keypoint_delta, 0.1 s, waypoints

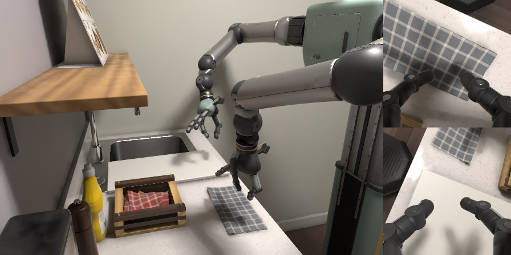R 76 401 1045, 10 81 -58, -75 -32 -57, 32, tips 0 -26 145, 23 102 129, 0 24 147, -23 102 129. L 155 463 727, 4 99 13, 53 9 -84, 31, tips 0 26 145, 23 -102 129, 0 -24 146, -23 -103 129. Base. Camera 1465, 0 33 94, 100 1 0

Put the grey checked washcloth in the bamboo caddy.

R500500500503502502496498497t500500500i500500500m500500500r500500500 L482529549483498461509506483t500501500m500500500r500500500 B499500500
